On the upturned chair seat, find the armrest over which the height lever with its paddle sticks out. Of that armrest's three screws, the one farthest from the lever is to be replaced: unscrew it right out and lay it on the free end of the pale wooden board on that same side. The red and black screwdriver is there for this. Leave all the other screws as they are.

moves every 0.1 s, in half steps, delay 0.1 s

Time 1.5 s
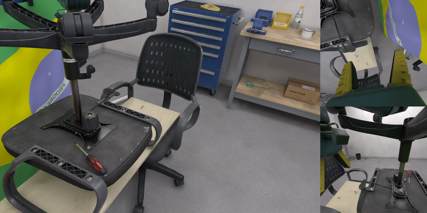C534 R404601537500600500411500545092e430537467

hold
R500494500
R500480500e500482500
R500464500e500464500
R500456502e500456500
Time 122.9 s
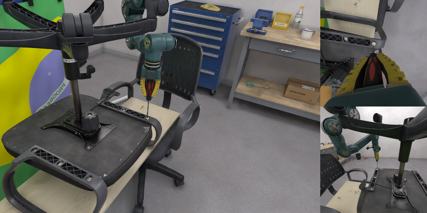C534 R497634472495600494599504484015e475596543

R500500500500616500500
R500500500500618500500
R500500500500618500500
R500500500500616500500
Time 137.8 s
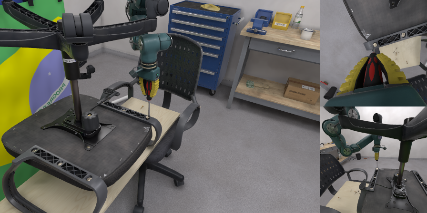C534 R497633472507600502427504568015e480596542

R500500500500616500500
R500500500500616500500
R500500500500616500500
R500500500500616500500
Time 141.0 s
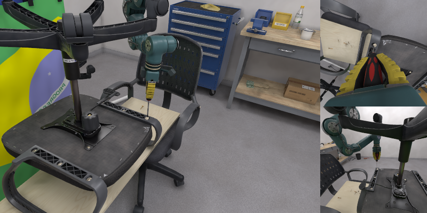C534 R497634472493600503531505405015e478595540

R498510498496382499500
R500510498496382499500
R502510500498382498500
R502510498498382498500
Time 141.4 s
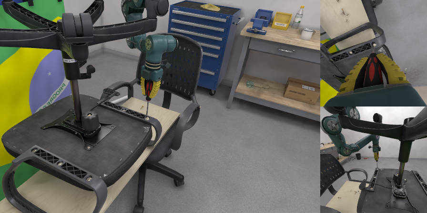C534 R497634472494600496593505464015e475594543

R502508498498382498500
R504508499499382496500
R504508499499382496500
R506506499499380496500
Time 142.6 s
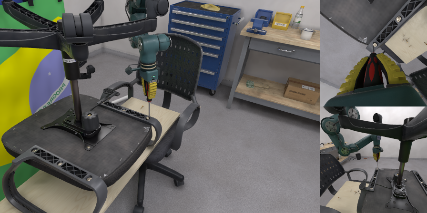C534 R497635472507600501432505573015e480595543

R497504504502384502500
R495502503502392502500
R496496501
R498490500499502504500
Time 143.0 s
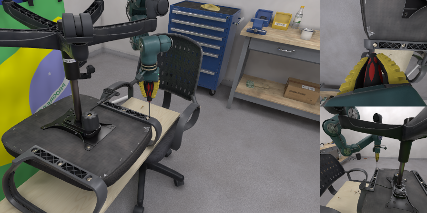C534 R497635472505600506400505502015e481596540

R498490500500558502500
R500496500500596500500
R500500500500612500500
R500500500500616500500
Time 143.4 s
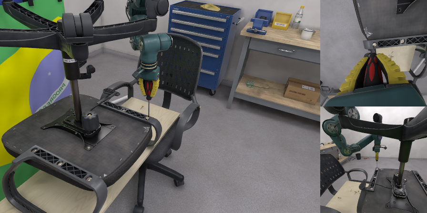C534 R497633472506600504409503541015e481596541

R500498498500616500500
R500498500500616500500
R500500500498616500500
R500500500500616500500
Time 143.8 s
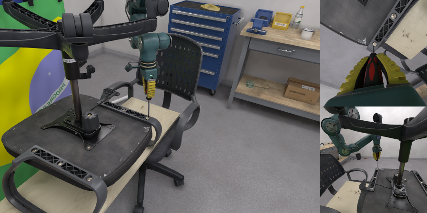C534 R497633472507600498474503596015e479595544

R500500498500616500500
R500500498500616500500
R500500502500616500500
R500498500500616498500
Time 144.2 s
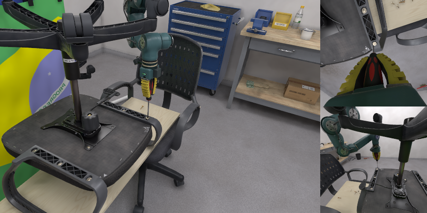C534 R497633472502600494558504581015e476595545

R500500500500616498500
R500500500500616500500
R500500500500616500500
R500500500500616500500
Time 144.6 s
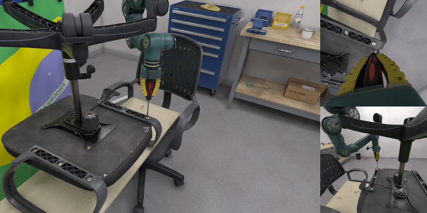C534 R497633472497600494600504506015e475595544

R500500500500616500500
R500498500500616500500
R500500500500616500500
R500500500500616500500
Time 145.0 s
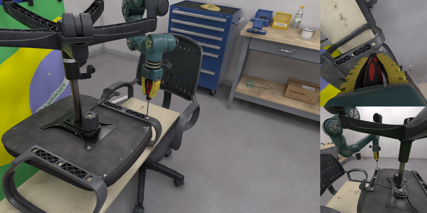C534 R497633472493600499559503419015e478597540

R500500500500616500500
R500498500500608500500
R500498500500568500500
hold
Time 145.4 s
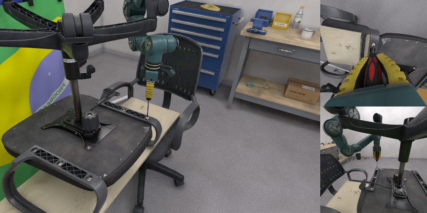C534 R497633472495600505482504402015e480595538

hold
R500500500500500500500
hold
R500502500
R500508500500492500500
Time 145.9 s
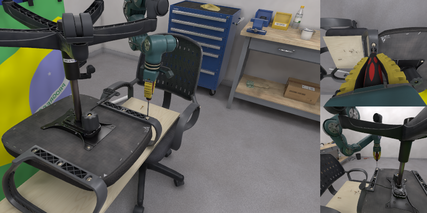C534 R497633472495600505478504403015e480595538

R500514500500478500500
R500512500500440500500
R500512502500404500500
R498512502498386500500
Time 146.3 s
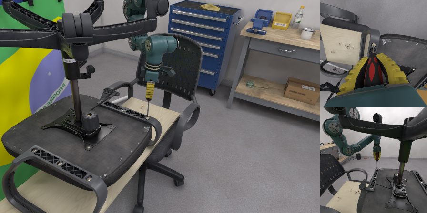C534 R497634472493600503520504402015e479595539

R496512501498382500500
R496506501498382502500
R496506497498382502500
R499508494496374501500
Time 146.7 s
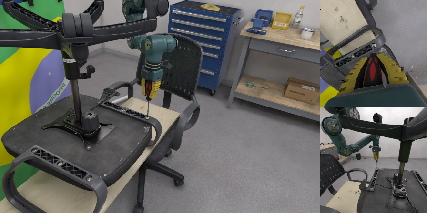C534 R497634473495600499587504451020e477595542

R500508490494372501500
R501508492494374501500
R502508490492376499500
R502508488490376496500
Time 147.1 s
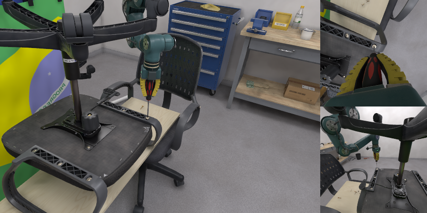C534 R497634473498600498596503527016e476594543

R504508488490374496500
R504508490490374496500
R506508491490376496500
R508508491491378494500
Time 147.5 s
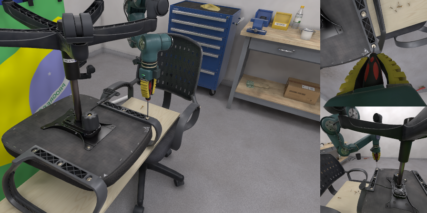C534 R496634473502600498537501593018e478594544

R508508491493380493500
R507508493495382493500
R509508497495382491500
R511506498497382491500
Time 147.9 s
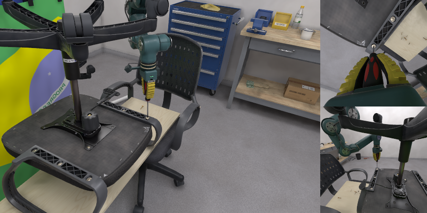C534 R496635472504600502442501581018e480595542

R509506497499380492500
R508508499501374492500
R508506503501388492500
R505500505501438494500
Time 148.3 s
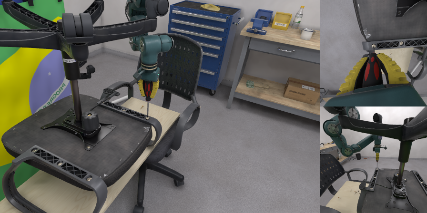C534 R496634471502600505400501508018e481597539

R505494505501498494500
R504494503503558494500
R500496500500598498500
R500498500500612500500
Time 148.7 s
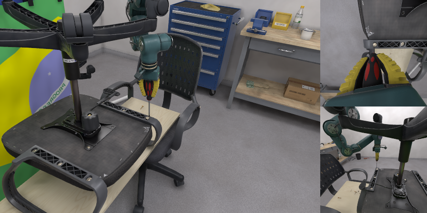C534 R497633472506600504409504541018e481596541

R500500500500614500500
R500500498500616500500
R500500500500616500500
R500500500500616500500
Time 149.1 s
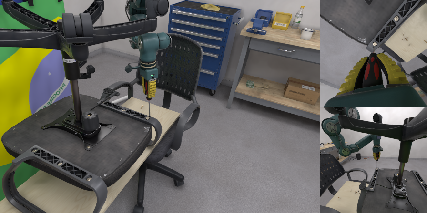C534 R497633472507600499464504593018e480596543

R500500500500616500500
R500500500500616500500
R500500500500616500500
R500500500500616498500
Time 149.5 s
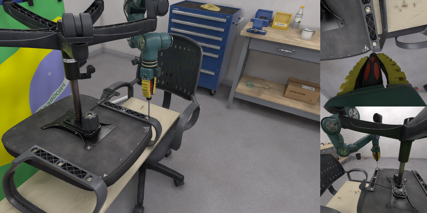C534 R497633472502600493558504581018e476595545

R500500500500616498500
R500500500500616500500
R500500500500616500500
R500498500500616500500
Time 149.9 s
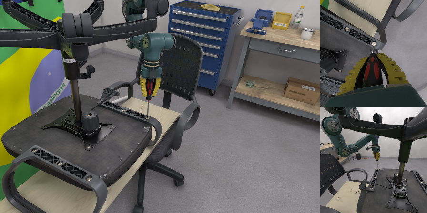C534 R497633472497600493598504517018e475595544

R500500500500616500500
R500500500500616500500
R500500500500616498500
R500500500500616498500e514500486
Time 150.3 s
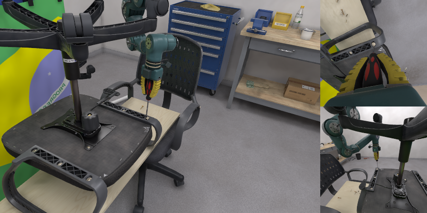C534 R497633472493600498568503426018e477597540

R500498500500616500500
R500498500500616500500
R500500500500608500500
R500500500500568500500
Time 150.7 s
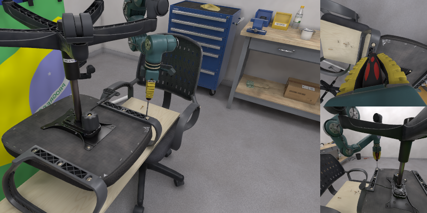C534 R497633472495600504488504401018e480596538

hold
R500500502500504500500
Re500486502
hold
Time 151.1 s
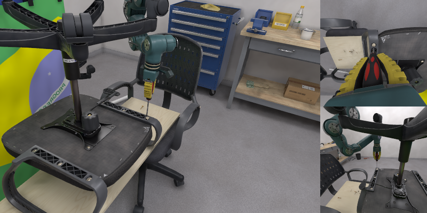C534 R497633472495600505477504403018e480596538

hold
R500500498499500496500
R500500500497500493500
R500502500497494495500
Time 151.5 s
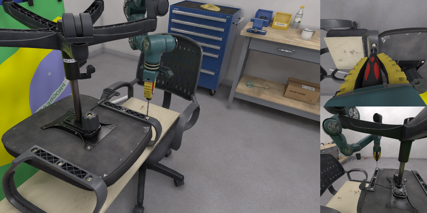C534 R497633472498600504477503403018e480595540

R500504500498488498500e499506504
R500506500500482500500
R500504500500476500500
R500506500500460500500
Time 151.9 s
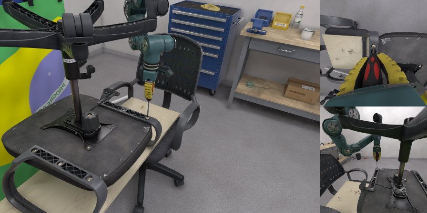C534 R497634472498600503488503401018e479595540

R500508500500442500500
R498506500500422502500
R498504500500408502500
R498504500498402500500
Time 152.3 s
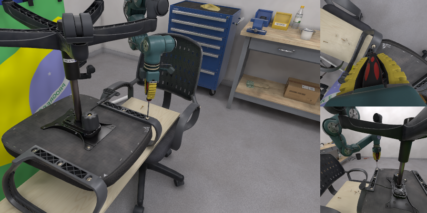C534 R497635472497600502545503411018e479596540

R496504499498400500500
R498504498498398502500
R498504498497398504500
R497504495496398501500
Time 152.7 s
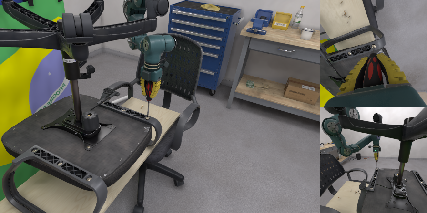C534 R497634472498600501591502458015e478595541

R497506495496404501500
R499506494496436501500
hold
R499506496495488503500
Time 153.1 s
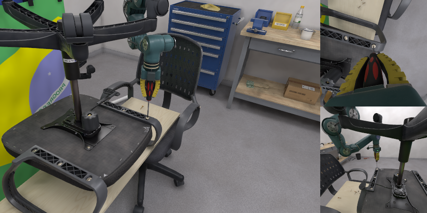C534 R497634472499600500600501508018e478595542

hold
R499506496496492501500
hold
R499506496496496501500
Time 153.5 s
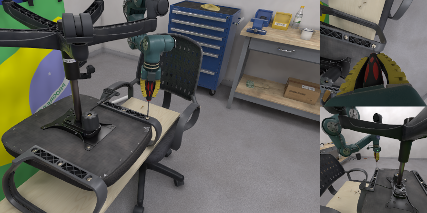C534 R497634472498600500600502509017e478595542

R499506496496514501500
R499506496496534501500
R499506496495560503500
R499504496495584503500
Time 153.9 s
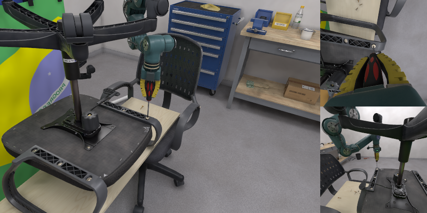C534 R497635472498600500599502484017e478596541

R498504498498596502500
R498504498498600502500
R498504498498602502500
R498504500498602502500
